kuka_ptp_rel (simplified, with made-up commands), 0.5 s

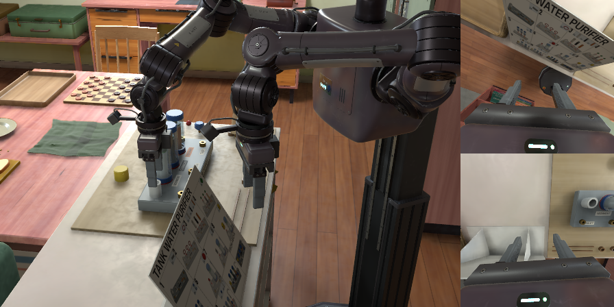R joints 107 3 -115 58 -78 27 170, 592 -39 242, 0 0 -100, -43 -90 0, 65. L joints 142 44 -133 106 -78 33 -47, 468 256 338, 0 0 -100, -17 -99 0, 66. Torso joints 839. Base. Camera 844 1073 922, -33 -81 -49, -93 37 0

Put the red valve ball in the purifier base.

R: PTP_REL {A1 0.66, A2 8.15, A3 2.23, A4 11.20, A5 0.13, A6 -3.84, A7 1.91}
R: GRIP(62.3)
L: PTP_REL {A1 0.00, A2 -0.14, A3 0.13, A4 0.09, A5 -0.01, A6 0.04, A7 0.23}
